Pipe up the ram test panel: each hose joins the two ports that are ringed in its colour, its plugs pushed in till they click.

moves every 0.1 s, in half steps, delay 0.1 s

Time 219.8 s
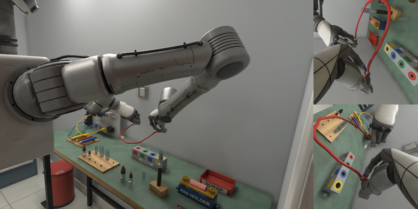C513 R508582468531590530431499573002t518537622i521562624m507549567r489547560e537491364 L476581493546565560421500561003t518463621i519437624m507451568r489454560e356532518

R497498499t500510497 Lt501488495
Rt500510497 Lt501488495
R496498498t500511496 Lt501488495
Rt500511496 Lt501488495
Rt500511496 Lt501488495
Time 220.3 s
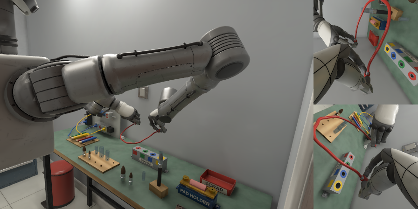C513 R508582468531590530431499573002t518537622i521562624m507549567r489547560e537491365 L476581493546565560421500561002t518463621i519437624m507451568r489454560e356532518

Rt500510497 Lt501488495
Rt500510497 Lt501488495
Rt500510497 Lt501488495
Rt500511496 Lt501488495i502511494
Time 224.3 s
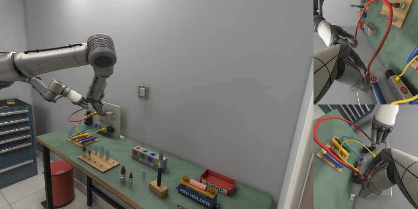C513 R415582532530590530431499572002t518537622i521562624m507549567r489547560e445491429 L383581557546565560420500561002t518463621i519437624m507451568r489454560e264532581

Rt505511496 Lt499488496
Rt505511497 Lt499488496
Rt505511497i500487493 Lt499488496
R497500507t505511497 L499504503501500502500t499488495
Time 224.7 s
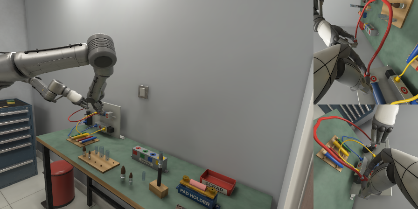C513 R415582532530590530431499572002t518538622i521562624m507549567r489547560e445491429 L383581557546565560420500561002t518463621i519438624m507451568r489454560e264532581

R497504517502502499500t505511496i501488493 L506514508t499488495
R498510533502502496500t505511496 L515530519502498506500t499488495i502512494
R500516550502504496500t505511496 L523546531504498509500t499488496
R499522563502504496500t505512496i503487493 L529558536505498511500t500487495
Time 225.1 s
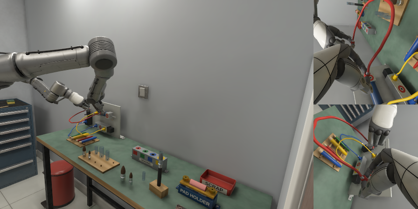C513 R415583537532590530432500573002t518538622i519563624m507549567r489547560e445494432 L385586560543566562420496560002t518463621i519438624m507451568r489454560e266533581

R494526571504504495500t505512496 L529568541504498514500t500484494i503515492
R489526567504504495500t505515495i503484491 L523572535503498512500t501481492i504518490
R485524558502504496500t505517493i503481488 L518570527503498508500t500479491i504520488
R478522546503502498500t506520492i504479487 L507570517t501476489i505523486
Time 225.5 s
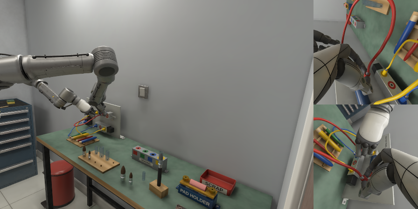C513 R414589552535588530434500575002t518538622i519563624m507549567r489547560e443501445 L391602569536568564420488558002t518463621i519438624m507451568r489454560e274536579

R472522538t506523490i505477485 L501568512t502474487i506525484
R472522533t506523490 L497568509t501475488i505524485e504550485
R474522534t505517493i504481488m500500499 L497564509t500480491i504519489m500500499r500499499
R482520531t505512496i503486492r500501499 L498556511t500486494i503514493r500499498
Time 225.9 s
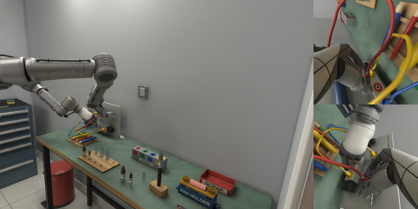C513 R409595560536588531435500576002t518538621i519563624m507549567r489547560e440508454 L392617572535568565420486558002t518463621i519438624m507451568r489454560e276547576

R489516527t505510497i502488493 L497542517t499489496i502511495r500499499
R496510519t505510497 L496528515t499489496
R502506513t505510497i501487493m500500501r500500501 L496514515t499489496r500500501
R506504508t505510497 L496504512t499488495m500500501
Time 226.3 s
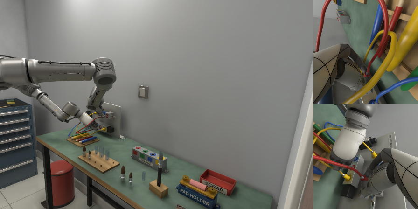C513 R408598566536588531435500576002t518538622i519563623m507549566r489547559e438512460 L391626575535568564420487558002t518463621i519438624m507451567r489453559e275554574

R505502504t505510497r500499501 L496500508t499488495r500501501
Rt505510497 L498500504t499488495
Rt505510497 Lt499488495
Rt505510497 Lt499488495
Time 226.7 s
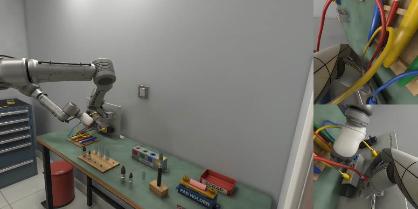C513 R409599567536588531435500576002t518538622i519563624m507549567r489547560e437513461 L391626577535568564420487558002t518463621i519438624m507451567r489453560e274555574

Rt505510497 Lt499488496
Rt505510497 Lt499488496
Rt505510497 Lt499488495
Rt505510497 L498498497t499488495
Rt505510497 L496498493t499488495
Rt505510497 L492498491t499488495
Rt505510496 L491498489t499488495
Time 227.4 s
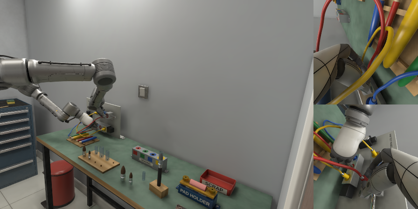C513 R409599567536588531435500576002t518538622i519563624m507549567r489547560e437513461 L391626577535568564420487558002t518463621i519438624m507451568r489453560e274555574

Rt505510496 L492498488t499488495
Rt505510497 Lt499488495
Rt505510497 Lt499488495
Rt505510497 Lt499489496
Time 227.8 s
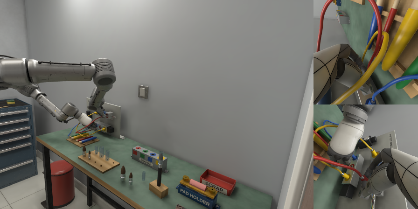C513 R409599567536588531435500576002t518538621i519563623m507549567r489547560e437513461 L390626575535568564420487558002t518463621i519438624m507451568r489453560e273555574

Rt505510497 Lt499489496
Rt505510497 Lt499488496
R497498499498498501500t505510497 L499496503498500497500t499488495i502511494
R497498499495494503500t505510497 L502496506496500493500t499488495
R497498499494492506500t505510497 L504498509492500488500t499488495
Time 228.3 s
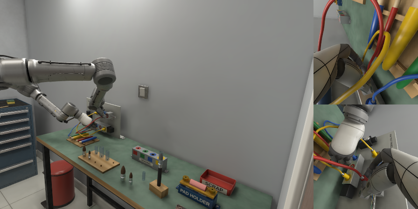C513 R409599567535588531434500575002t518538622i519563623m507549567r489547560e437512462 L390626576536568564419489558002t518463621i519438624m507451568r489453560e272556574

R499498498494490506500t505510497 L505498511491500487500t499488496
R499498498494492506500t505510497 L504500509493500490500t499487495i503512494
R499498498496496505500t505510497 L502498503496502493500t498489496i502511495
Rt505510497 Lt499489496
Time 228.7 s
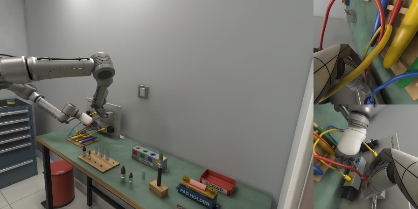C513 R408599568529591529429500571002t518538622i519563623m507549567r489547560e435506465 L391626578542568560419498559002t518463621i520438624m507451568r489453560e269560572

R499498496t505510497 L499498498499500498500t499489496
Rt504510497i502488493 Lt499488496
Rt504510497 Lt498488496
R499498498t504510497 Lt498488495
Rt504510497 Lt498488495
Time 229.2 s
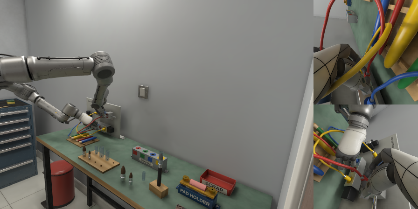C513 R408599567529591529429500571002t518538622i519563623m507549567r489547560e435505465 L391626578543569559419500559002t518463622i519438624m507451568r489453560e268562571

R500498500500498500500t504510497 L500498500502500499500t498488495
R502498499t504510497 L502498503t498489496
R504498502t504510497 L507498507503498498500t498489496
R506498506t504510497 L509498511t501488496i503513493
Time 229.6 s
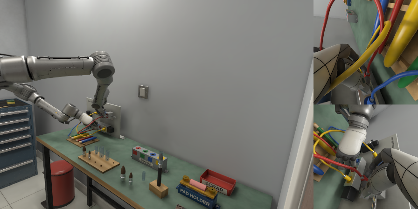C513 R409599568529591529429500570002t518538622i519563623m507549567r489547560e434505466 L392626579543568560419500559002t518463621i519438624m507451568r489453560e269562571

R504498507t504510497 L508498509503498498500t501488496
R504498507t504510497 L507496510t501488496
R503498505t504510497 L504498507t501488496
R502498503t504510497 L503498505t501488496
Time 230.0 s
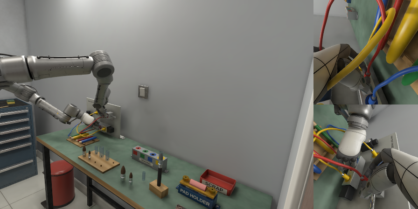C513 R410599570529591529428500570002t518538622i519563623m507549567r489547560e433504467 L394626581543566561418500558002t518463621i521438624m507451568r489453560e270564570

R503498501t505512496i503487493 Lt501487496i501514493
Rt504515495i503484491 Lt501484494i501516491
Rt505518493i504481489 Lt502481492i503519489
R501500502t505520492i505479487 Lt502478491i502521487
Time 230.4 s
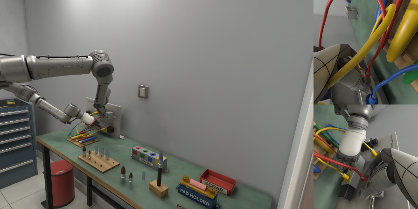C513 R410599570529591529429500570002t518538621i519563623m507549567r489547560e433504468 L394626582543566562418499558002t518463621i524439623m507451568r489453560e270564570

Rt505523490i505477485 Lt503475489i501523485
Rt506525489i506475483 Lt503473487i505525483
L501498502t503472487
Lt503473487
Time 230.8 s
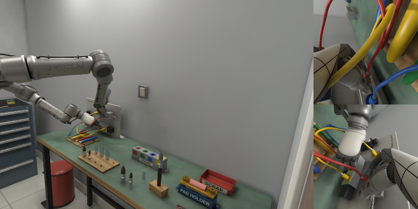C513 R410599570529591529429500570002t518538621i519562623m507549567r489547560e433504468 L394626581543566561418500558002t517463622i519439623m507451568r489453560e270564570

Rt506529486i507472479 Lt504469484i506528479
R503498501t506530486i507471479 L502498503499498498500t504468484i506529479
R504498502500498500500t506530485 L503500505501496497500t504468484
R506500506i507471478 L504500507502494499500t504468483
